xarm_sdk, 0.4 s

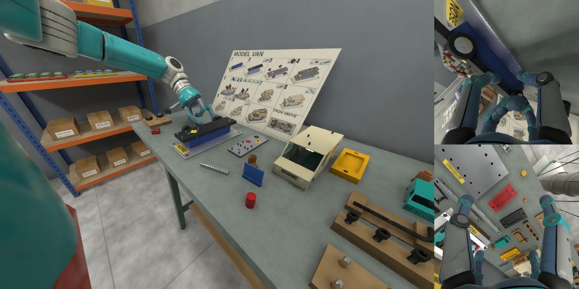R 354 -274 254, 0 0 -100, 0 100 0, 126, tips 0 -73 123, 72 0 123, 0 72 123, -72 0 123. L 473 408 50, 5 -71 -70, -5 70 -71, 0, tips 0 30 123, 22 0 124, 0 17 79, -40 0 124. Base. Head 42 32. Camera 144 61 251, 63 56 -53, 66 -75 0
right.set_servo_cartesian([353.8, -274.2, 253.9, -179.8, 0.1, -180.0])
right.set_gripper_position(850)
right.move_thumb(0.0, -72.6, 123.2)
right.move_index(72.4, 0.0, 123.3)
right.move_middle(0.0, 72.4, 123.3)
right.move_ring(-72.4, 0.0, 123.3)
left.set_servo_cartesian([472.8, 408.1, 50.1, -134.5, -0.1, -175.9])
left.set_gripper_position(0)
left.move_thumb(0.0, 30.1, 123.1)
left.move_index(21.9, 0.0, 123.5)
left.move_middle(0.0, 17.4, 79.2)
left.move_ring(-40.2, 0.0, 124.4)
base.move(0.0, 0.0, 0.0)
head.move(41.5, 31.9)

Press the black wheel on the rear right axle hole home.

right.set_servo_cartesian([353.8, -275.9, 253.5, -179.9, 0.1, -180.0])
right.move_ring(-72.3, 0.0, 123.3)
left.set_servo_cartesian([473.4, 415.0, 50.3, -133.9, -0.3, -177.4])
left.move_index(22.1, 0.0, 122.9)
left.move_middle(0.0, 17.5, 79.4)
left.move_ring(-36.6, 0.0, 122.4)
